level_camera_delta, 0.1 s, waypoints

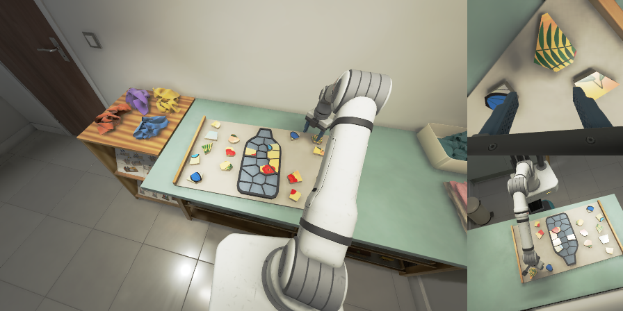R 396 665 661, 0 100 0, 59 0 -81, 69. Base. Camera 739, 0 79 62, 100 0 0

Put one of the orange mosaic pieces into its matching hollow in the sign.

R539508509500525500500 B500500500
